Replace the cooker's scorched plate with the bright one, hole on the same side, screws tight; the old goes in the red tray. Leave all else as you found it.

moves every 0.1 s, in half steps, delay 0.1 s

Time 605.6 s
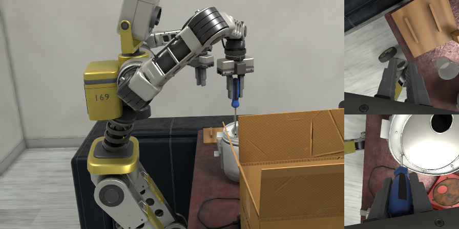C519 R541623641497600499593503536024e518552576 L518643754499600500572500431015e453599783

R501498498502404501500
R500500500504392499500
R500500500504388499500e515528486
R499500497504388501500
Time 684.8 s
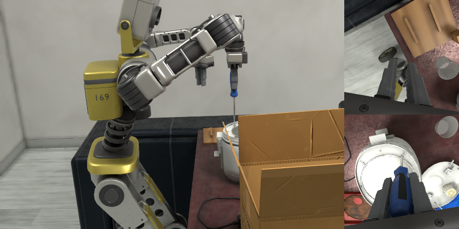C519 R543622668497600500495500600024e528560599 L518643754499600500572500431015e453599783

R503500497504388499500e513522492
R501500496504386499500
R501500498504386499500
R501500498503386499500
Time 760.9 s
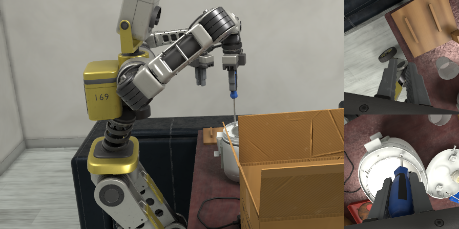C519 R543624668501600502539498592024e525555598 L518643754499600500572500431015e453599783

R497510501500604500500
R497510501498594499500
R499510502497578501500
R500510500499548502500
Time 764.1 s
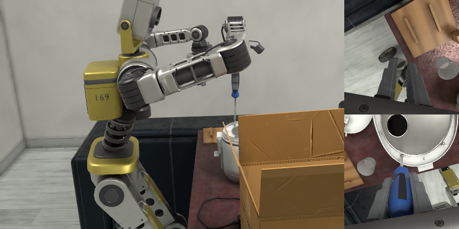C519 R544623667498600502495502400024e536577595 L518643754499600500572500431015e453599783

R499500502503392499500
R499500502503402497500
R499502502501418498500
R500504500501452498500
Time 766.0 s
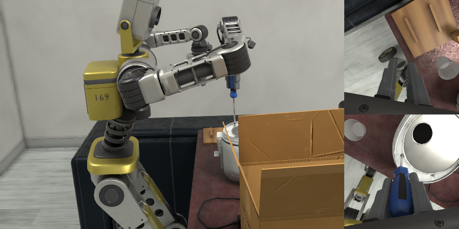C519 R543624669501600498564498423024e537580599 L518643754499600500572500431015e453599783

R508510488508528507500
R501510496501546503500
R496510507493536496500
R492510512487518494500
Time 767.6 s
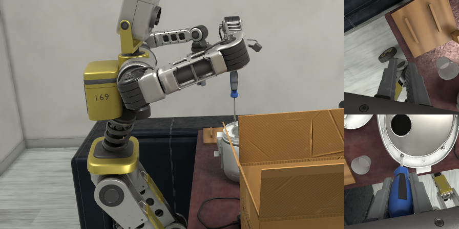C519 R544624669500600497494497400024e536577601 L518643754499600500572500431015e453599783

R498510487511530499500
R499510497500548500500
R501510509491536503500
R504510514486518504500e496488539
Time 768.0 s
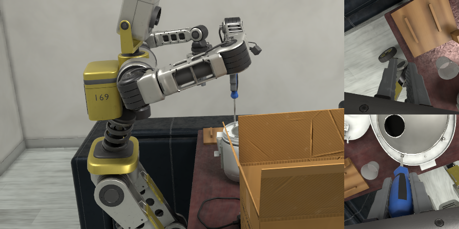C519 R544624668500600501469501405024e536577597 L518643754499600500572500431015e453599783

R503510509491520503500
R502510501497530501500
R499510491505524497500
R494510486510514495500
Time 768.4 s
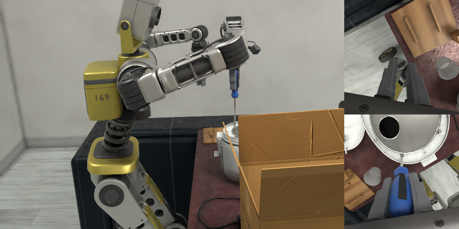C519 R544624669499600498455498411024e535575598 L518643754499600500572500431015e453599783

R493510487508530494500
R497510495503548499500
R506510506492536506500
R511510512486516510500
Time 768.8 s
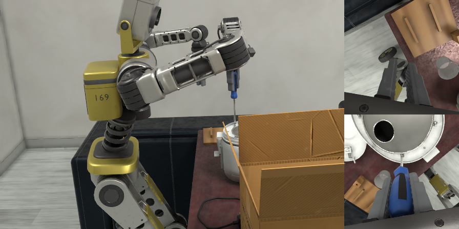C519 R543624667502600502437502423024e535574594 L518643754499600500572500431015e453599783

R508510509491516508500
R500510500497528501500
R492510493504548493500
R487510490507570490500
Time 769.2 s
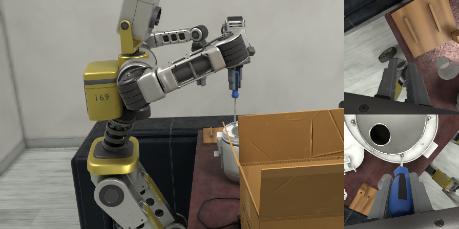C519 R544624669498600498425497434024e535574599 L518643754499600500572500431015e453599783

R490510493504592493500
R496510499500608500500e491474503
R499510504497616501500
R499510504497618501500
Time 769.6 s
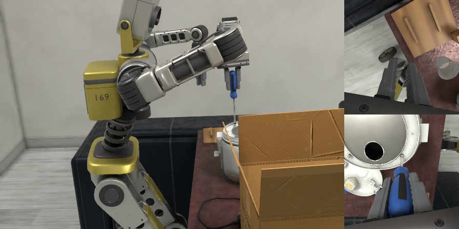C519 R543624668502600499400502508024e533567597 L518643754499600500572500431015e453599783

R499510504500618500500
R501510503500618500500
R501510504500618500500
R501510504500610500500e486476512
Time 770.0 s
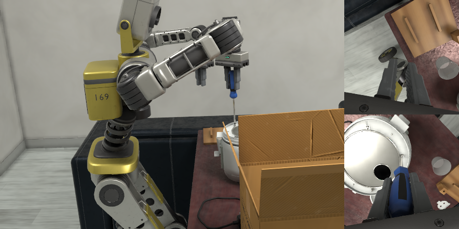C519 R543624669501600497433503574024e531564599 L518643754499600500572500431015e453599783

R501510503501570498500
R502510501501528498500
R502510501
hold
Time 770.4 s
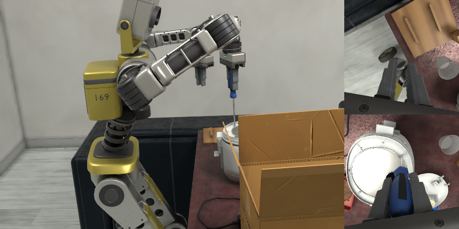C519 R543624669500600496469504595024e528560601 L518643754499600500572500431015e453599783

R502510501502510501500
R504510501500548500500
R503510503501592498500
R503510503501614498500
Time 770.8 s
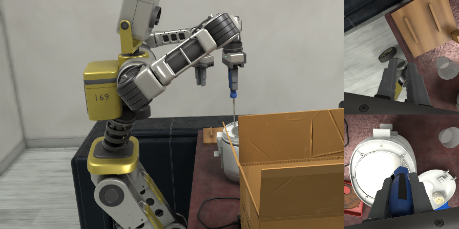C519 R543624669499600496492504600024e528560601 L518643754499600500572500431015e453599783

R504510501501618498500
R506510500501618498500
R506510500499614497500e477472512
R504510499499600497500
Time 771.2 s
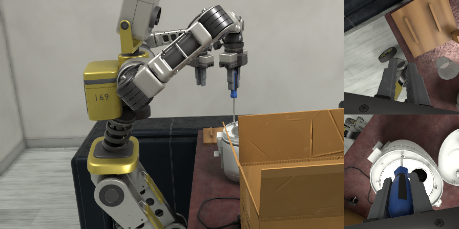C519 R543624669497600498577504564024e523553603 L518643754499600500572500431015e453599783

R504510499499582497500
R503510499499548497500
R503510499
R503510499500504500500
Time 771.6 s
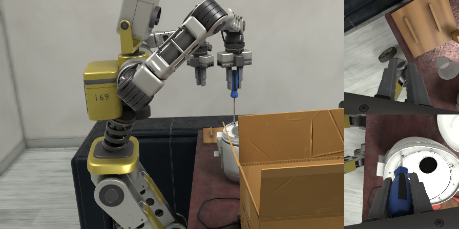C519 R544624669497600499595503532024e521550605 L518643754499600500572500431015e453599783

hold
hold
R501502498499490497500
R501496498501476498500
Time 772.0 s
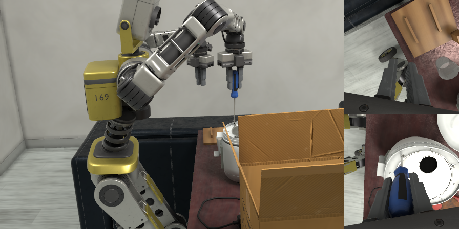C519 R544624669497600499594503534024e521550604 L518643754499600500572500431015e453599783

R501494498500450500500
R498496499501424503500
R500500500504406501500
R501500498504396501500
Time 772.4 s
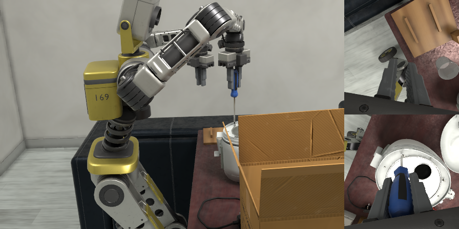C519 R544623669497600498572503569024e523553603 L518643754499600500572500431015e453599783

R499500497504392501500
R499500497504390501500
R499500497504390501500
R501500496504390501500e514522490
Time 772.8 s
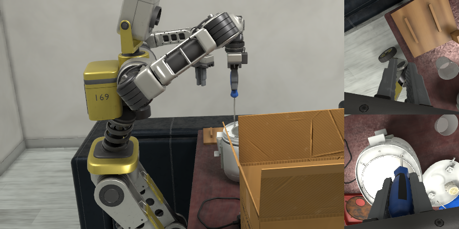C519 R544623668497600499500501600024e528559599 L518643754499600500572500431015e453599783

R501500496504390499500
R501500498504390499500
R501500498504392499500
R501500498504392501500
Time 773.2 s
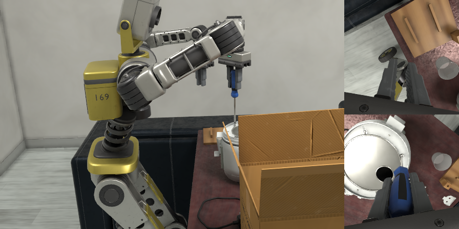C519 R544623668498600500420498561024e532566597 L518643754499600500572500431015e453599783

R501500498503390499500
R501500498503390499500
R501500498504390499500
R503502499504390499500e508520496
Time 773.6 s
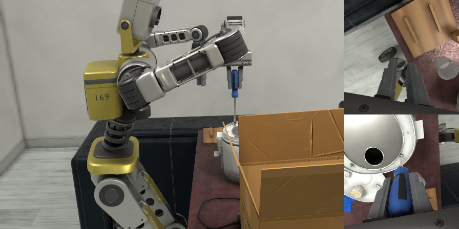C519 R544623667498600501400498494024e534570596 L518643754499600500572500431015e453599783

R503502499503390499500
R500500500503390499500
R499500502503392499500
R500500500503392499500
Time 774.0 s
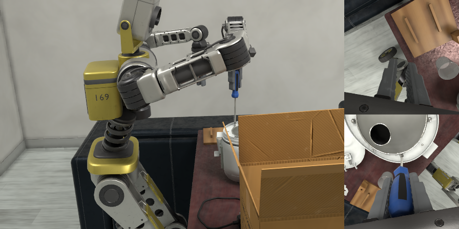C519 R544623667498600502436500423024e535575595 L518643754499600500572500431015e453599783

R499500502503390497500
R499500502503390497500
R500500500503390499500e504512501
R500500500503392499500
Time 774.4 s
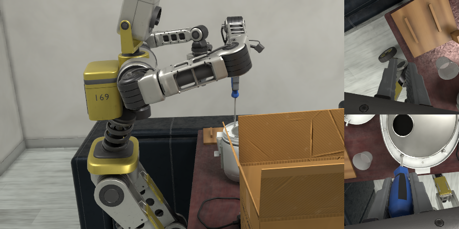C519 R544623667498600502512502401024e537580595 L518643754499600500572500431015e453599783

R499500502503402499500
R499502502501418498500
R499504502501452498500
R500504500
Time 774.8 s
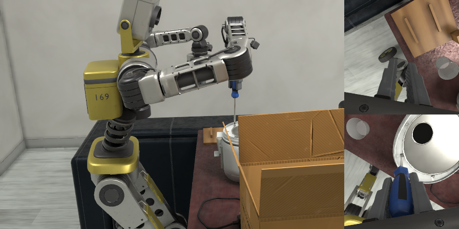C519 R544623668498600502572503431024e538583596 L518643754499600500572500431015e453599783

R500506500
R500508500500500500500
hold
R500510500
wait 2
R502510501499504502500
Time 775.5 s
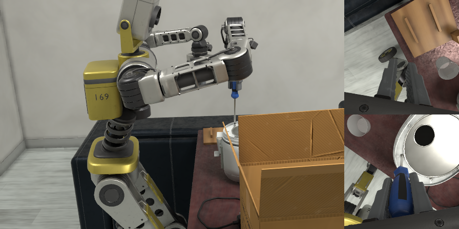C519 R544624668498600502573503432024e538583596 L518643754499600500572500431015e453599783

R501510503497508501500
R496510507493508496500
R490510512490506491500
R493510510492516493500
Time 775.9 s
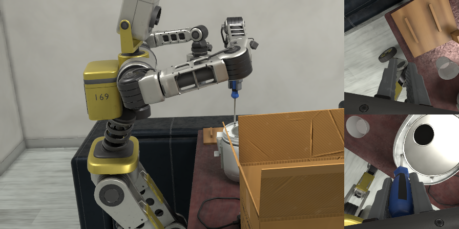C519 R544624668499600500570501429024e538582598 L518643754499600500572500431015e453599783

R499510502496528499500
R507510492505524506500
R510510487512516508500
R508510488508530507500
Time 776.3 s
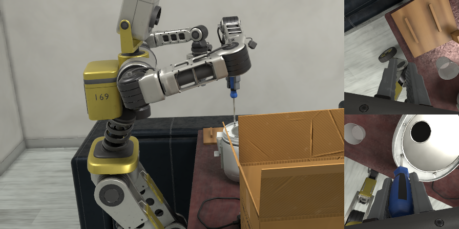C519 R543624669500600498560498420024e537581599 L518643754499600500572500431015e453599783

R501510496501548503500
R496510507492538498500
R492510512487518494500
R495510511489518496500
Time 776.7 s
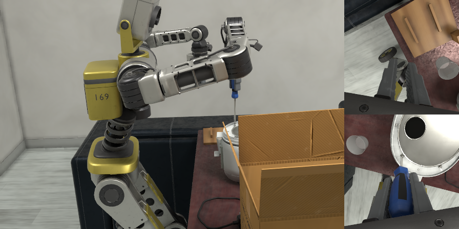C519 R544624668499600501539501408024e537581597 L518643754499600500572500431015e453599783

R499510502496528501500
R503510490507524504500
R505508483513514504500
R502510486510530503500e499502468
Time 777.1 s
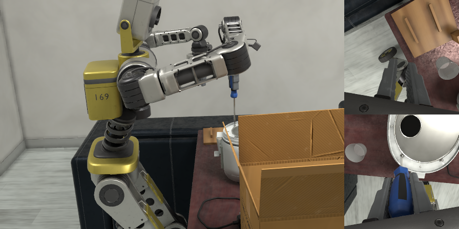C519 R544624668500600500524500403024e537581596 L518643754499600500572500431015e453599783

R499510496502548501500
R498510508490538499500
R499510516483518501500
R500510513487520502500
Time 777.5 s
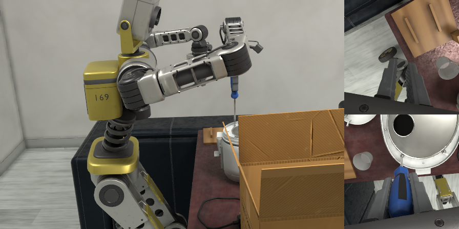C519 R544624668500600499500499400024e536578599 L518643754499600500572500431015e453599783

R499510502497528501500
R499510489508522500500
R499510483513514498500
R498510487509530499500
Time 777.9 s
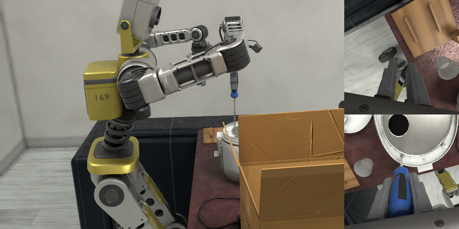C519 R544624669500600498487498401024e536578598 L518643754499600500572500431015e453599783

R499510496502550501500
R502510507491538503500
R504510514486518506500
R503510509488520505500
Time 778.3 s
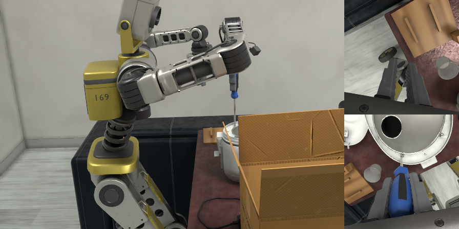C519 R544624668500600501463501407024e536577596 L518643754499600500572500431015e453599783

R502510501497530501500
R497510491507522498500
R492510485511514493500
R493510489508530494500
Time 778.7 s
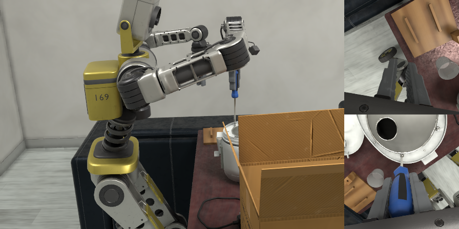C519 R544624669499600499450498414024e536576598 L518643754499600500572500431015e453599783

R497510497500548500500
R505510506492538506500
R509510511489516509500
R508510507491512508500
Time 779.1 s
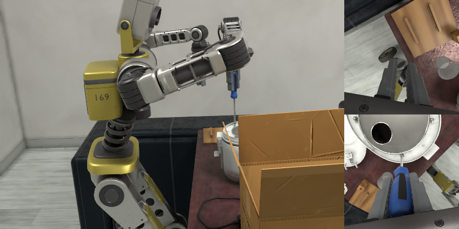C519 R543624668501600500431501428024e535575596 L518643754499600500572500431015e453599783

R502510501497522503500
R494510494504544495500e495488482
R487510490507568490500
R489510495502590492500
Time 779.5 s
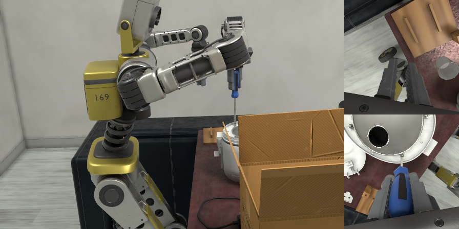C519 R544624668499600499419498442024e535574598 L518643754499600500572500431015e453599783

R496510501498606499500
R499510504497614501500
R499510502500616500500
R499510502500618500500e489474509
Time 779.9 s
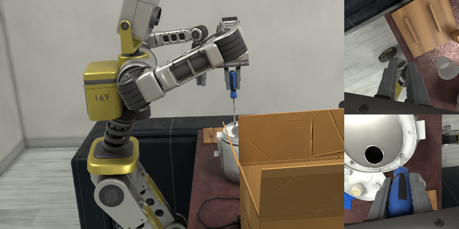C519 R542624668502600498402503521024e533568597 L518643754499600500572500431015e453599783

R499510502500618500500
R501510504500616500500
R501510504500608500500
R501510503500568500500
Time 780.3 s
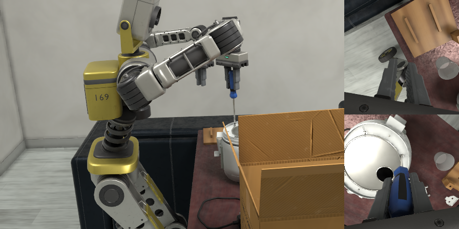C519 R543624668501600497443503582024e531564599 L518643754499600500572500431015e453599783

R501510503500526500500
hold
hold
R502510501503548499500
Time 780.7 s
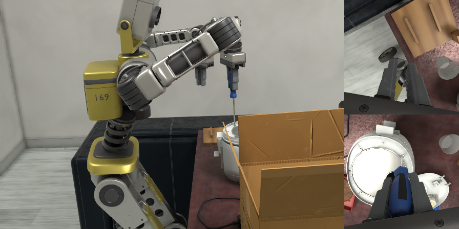C519 R543624669500600496470504595024e530562600 L518643754499600500572500431015e453599783

R502510501501596498500
R503510503501614498500
R506510502501616498500e482474511
R506510502501616498500e480472511
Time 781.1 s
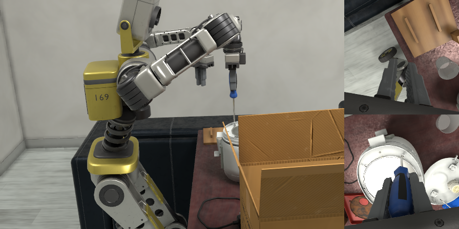C519 R543624669499600496524504597024e528559601 L518643754499600500572500431015e453599783

R506510500501614498500e481474509
R504510499501600498500
R504510499499582497500
R503510499499548497500
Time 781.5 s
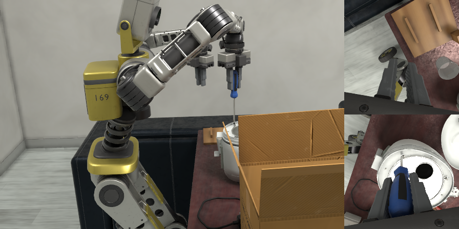C519 R543624669497600498586504551024e524554603 L518643754499600500572500431015e453599783

hold
hold
R503502499500492500500
R503496499500476500500
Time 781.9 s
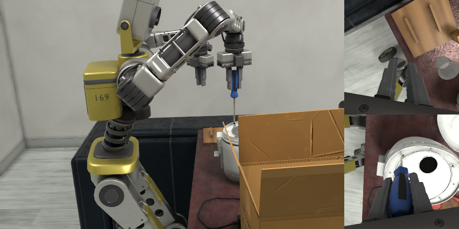C519 R544624669497600499595503532024e522552603 L518643754499600500572500431015e453599783

R501494498500448500500
R498496499502424501500
R498500499504406501500
R501500498504396501500
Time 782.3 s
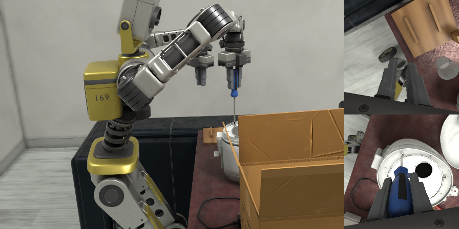C519 R544623669497600498577503564024e524554602 L518643754499600500572500431015e453599783

R499500497504392501500
R499500497504390501500
R499500497504390501500
R501500498504390501500
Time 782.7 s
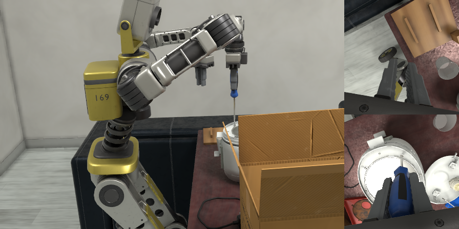C519 R544623668497600499509501600024e529561599 L518643754499600500572500431015e453599783

R501500498504390501500e513522492
R501500498504390499500
R501500498504390499500
R501502498504390499500
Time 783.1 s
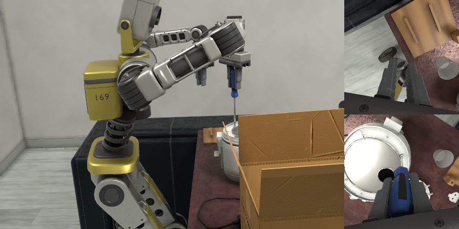C519 R544623668498600500433498574024e532566597 L518643754499600500572500431015e453599783

R501500498504390499500
R501500498503390499500
R503500499503390499500
R503500499503390499500e506518500
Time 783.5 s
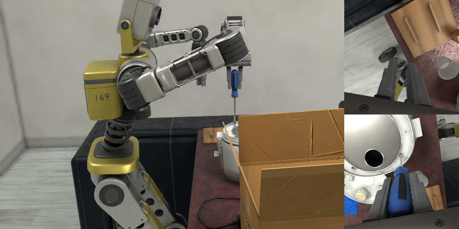C519 R544623667498600501400498502024e534572596 L518643754499600500572500431015e453599783

R503500499504390499500
R500500500504390499500
R500500500503390499500
R500500500503390497500
